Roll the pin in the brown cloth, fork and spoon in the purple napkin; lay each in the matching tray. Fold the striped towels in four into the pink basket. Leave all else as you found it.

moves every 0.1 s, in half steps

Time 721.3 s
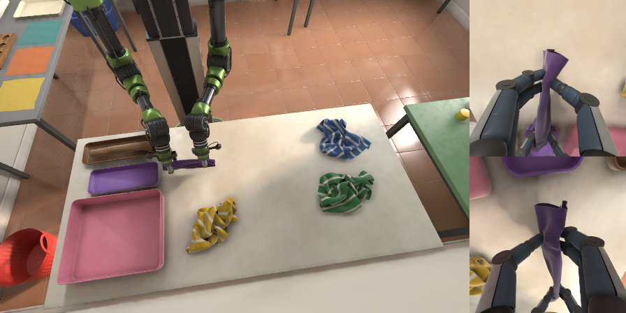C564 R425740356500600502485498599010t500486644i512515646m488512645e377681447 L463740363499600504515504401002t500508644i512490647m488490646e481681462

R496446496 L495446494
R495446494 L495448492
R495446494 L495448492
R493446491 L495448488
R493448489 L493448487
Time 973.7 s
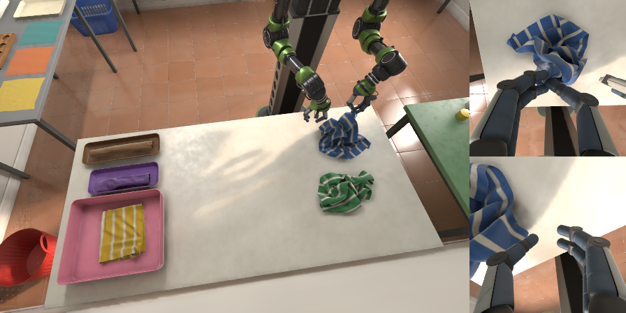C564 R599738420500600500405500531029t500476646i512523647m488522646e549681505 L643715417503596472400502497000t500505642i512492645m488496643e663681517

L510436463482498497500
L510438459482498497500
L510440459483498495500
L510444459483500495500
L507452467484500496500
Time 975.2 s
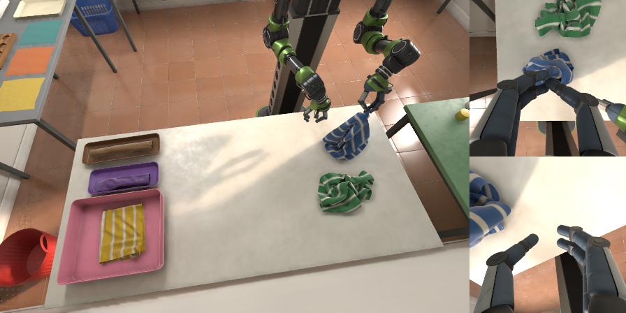C564 R599738420500600500405500531029t500476646i512523647m488522646e549681505 L645699405506590457400505495000t500505642i512492645m488496643e663681509

hold
hold
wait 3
R500498502498494500500 L500494500
R502496500494488499500m500501501 L498490498498498500500
R502494500488476498500 L499484494494498499500
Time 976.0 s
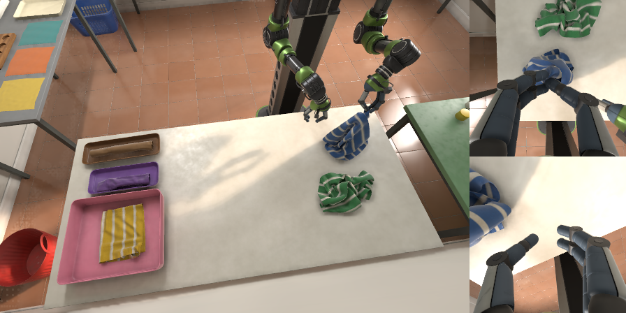C564 R599737420500600499404500528029t500476646i512523647m488522646e549681505 L645698405506590457400505495000t500505642i512492645m488496643e663681509

R504494501484468496500 L499478492490500498500
R504492501481462495500 L499474492488500498500
R504492499479460493500t500499500i500501500m500501500 L498472490488500498500
R504492499477460492500 L498472490488500498500
R504492499475462492500 L498470488488500498500
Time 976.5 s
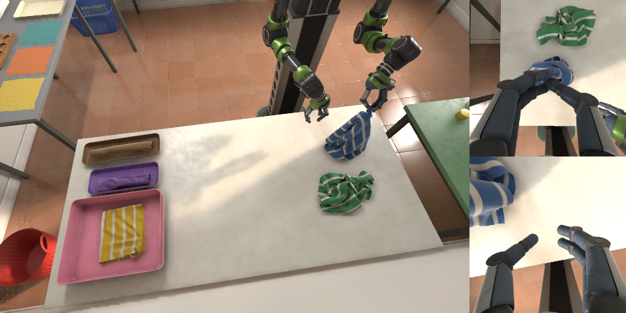C564 R600736419505599486400506502030t500476646i512523647m488523647e548680507 L645693402507586450400505494000t500505642i512492645m488496643e662681509

R504492499475464492500 L498472490488500496500
R504492499475464490500t500499500i500501500 L498472490488500496500
R504492499475466490500 L498472490488502498500
R504492499474466488500m500501500 L498470488488502498500
R504492499474468488500 L498470488488500498500
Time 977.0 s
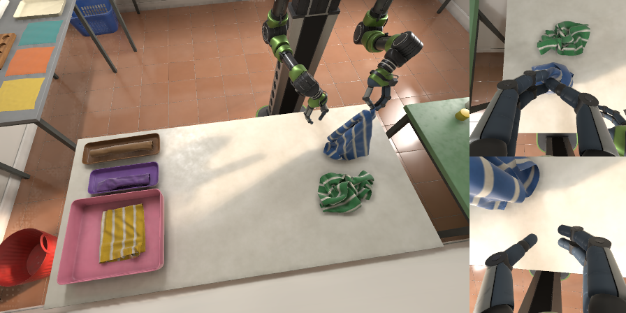C564 R601734418518594471404510475032t500475646i512524647m488524647e547679512 L645688399509582443400507495000t500505642i512492645m488496643e662681508

R504494499474470488500t500499500i500501500 L498470488488500498500
R504494499474472488500 L498472490488500498500
R502494498474474488500t500499500m500501500 L500472490488500498500
R502492498472474486500 L500470490488500498500
R502492498472476486500t500499500i500501500 L500470488488500498500
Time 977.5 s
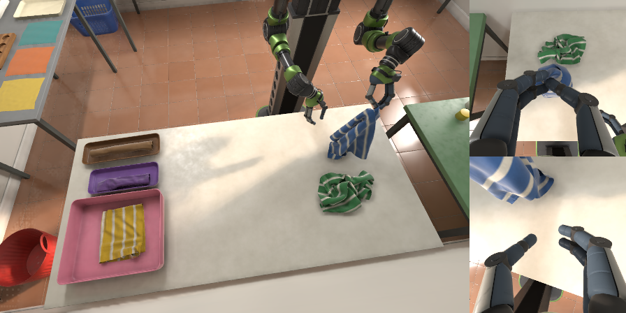C564 R602733417534585459412512453034t500474646i512525647m488525647e548679515 L645682396510577437400508494000t500505642i512492645m488496643e662681507

R504492499470476483500 L498472488488500498500
R504494499470478483500t500499500m500501500 L498472490488500498500
R504494499470480483500 L498472490488500498500
R504494499470482483500t500499500i500501500m500502500 L500470490488500498500
R502494498470484483500m500501499 L500470490488500498500
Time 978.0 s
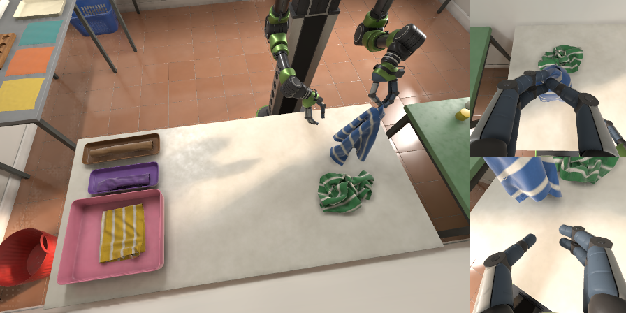C564 R604731416550569449423510438036t500473646i512526647m488526647e550678517 L644676393511571431401508493000t500505642i512492645m488496643e662681505

R502494498468484483500m500501499 L498470490488500498500
R502494498469484481500 L498472490490500498500
R504494499469486481500t500499499i500501499m500501500 L498472488490500498500
R505494497469488481500 L498472488490500498500
R504494499470490483500t500499500 L498474490490500498500
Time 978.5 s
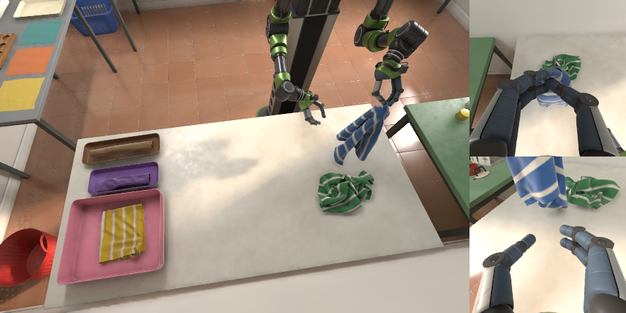C564 R605730415564549441431504428038t500472645i512527646m488527646e552678517 L644670390512566425401509493000t500505642i512492645m488496643e662681503

R504496499476492486500i500501500 L499478494490500498500
R502496500481494489500 L499482496
hold
L500494500498500500500
hold
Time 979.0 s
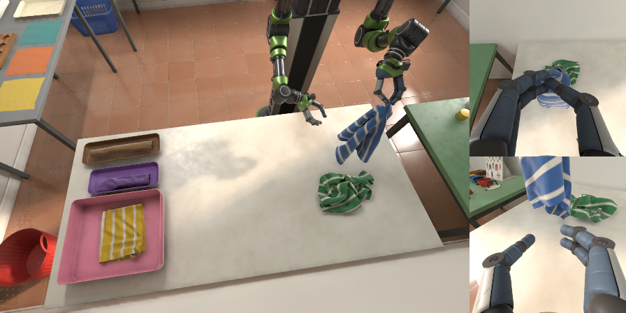C564 R605729414570537439434500425039t500471646i512528646m488527646e553679516 L644667388512562423401509492000t500505642i512492645m488496643e662681502

hold
hold
hold
hold
hold
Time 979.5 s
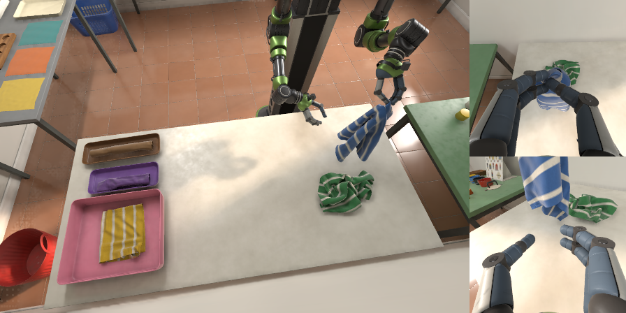C564 R605729414570537439434500425039t500471646i512528646m488527646e553679516 L644667388512562423401509492000t500505642i512492645m488496643e662681502

hold
hold
hold
hold
hold
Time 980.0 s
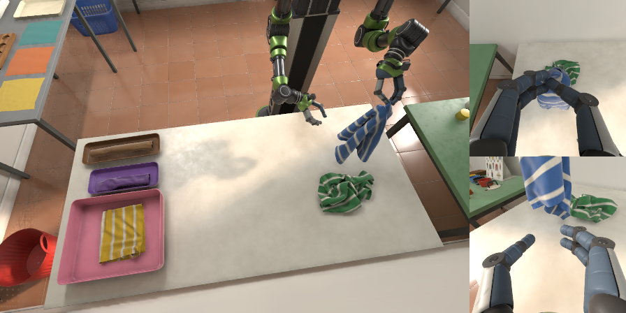C564 R605729414570537439434500425039t500471646i512528646m488527646e553679516 L644667388512562423401509492000t500505642i512492645m488496643e662681502

hold
hold
hold
hold
hold
hold
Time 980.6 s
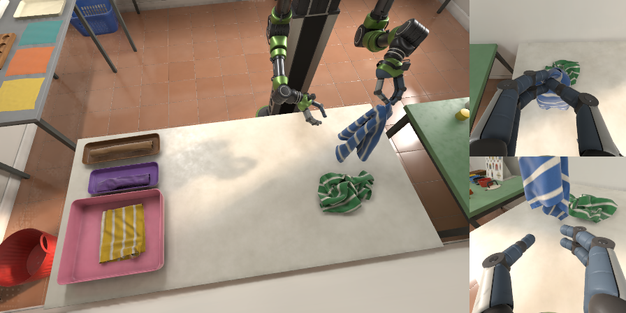C564 R605729414570537439434500425039t500471646i512528646m488527646e553679516 L644667388512562423401509492000t500505642i512492645m488496643e662681502

hold
hold
hold
hold
hold
hold
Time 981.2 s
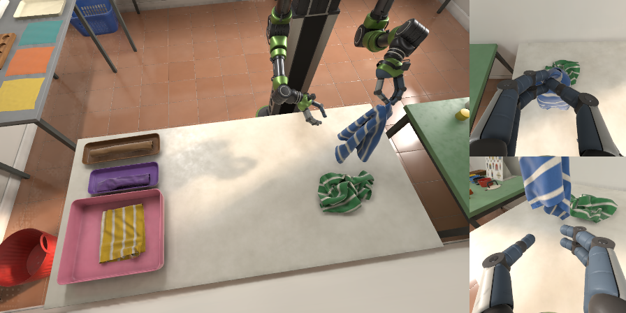C564 R605729414570537439434500425039t500471646i512528646m488527646e553679516 L644667388512562423401509492000t500505642i512492645m488496643e662681502

hold
hold
hold
hold
R502498500498500498500 L500496502495500503500
R502496498497502495500 L498494500490500511500
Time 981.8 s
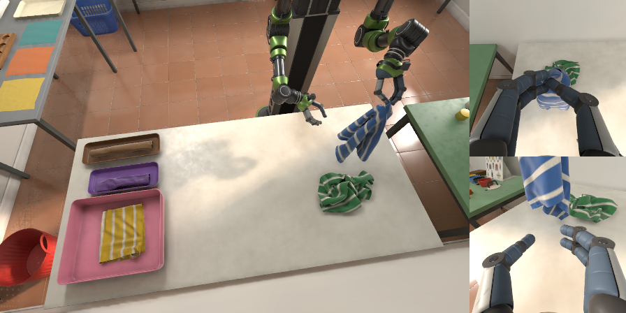C564 R605729414570536439434500425039t500471646i512528646m488527646e553679516 L644666388512562422401509492000t500505642i512492645m488496643e662681503

R505492495493506495500 L497490495483500520500
R505490495491508493500t500501500i500499500 L497486493478500527500
R505488493491510491500 L497484491473500532500
R505488493491510491500i500500501 L497482491470498536500
R507486491491510491500 L495482491470494540500
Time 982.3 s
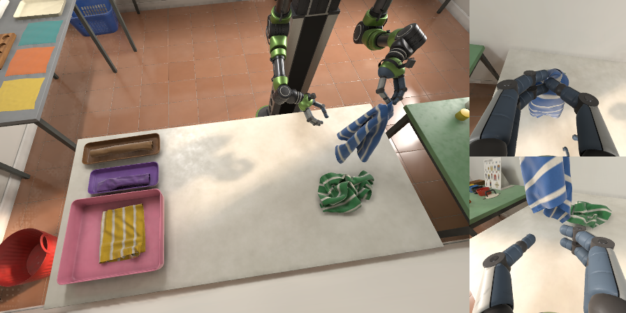C564 R606727412568529433430500428038t500472646i512527646m488527646e552678517 L643664386501550414401489492000t500505642i512492645m488496643e663681510

R507486491489510490500t500501500i500499500 L495482491472492540500
R507486491489510490500m500499500 L495482491474490540500
R505486491489512492500 L496480489475490541500
R505486491491512493500 L494482489477488541500
R507486491491510493500t500501500 L494482489479486541500
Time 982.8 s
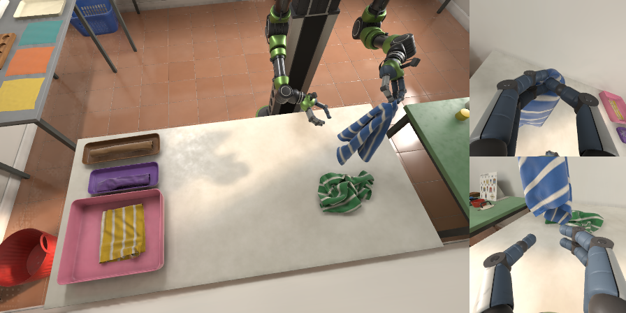C564 R608724410564520426425500434037t500473646i512526647m488527646e551678518 L641659383495533406410458490000t500505642i512492645m488496643e663681517

R507486491491510493500i500499500m500499500 L494482489481484542500
R505486491491510493500 L494482489483484542500
R505486491491510493500 L494480489486482540500
R505486491493510495500t500501500 L492480489488482541500
R507486491493510495500i500499500m500499500 L492480489490480539500
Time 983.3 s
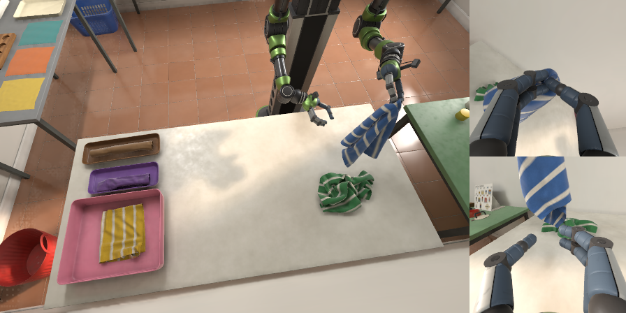C564 R609721407560512421420500440035t500473646i512526647m488526646e550678518 L640655380499521402428432487000t500505642i512492645m488496643e664681519

R507486491493510495500m500499500 L492480489494480540500
R507486491493510495500 L494480489498480540500
R507486491493510495500t500501500 L491478491500480540500
R505486491493508495500i500499500m500499500 L491478491500480536500
R505488491493508495500 L491478491503480535500
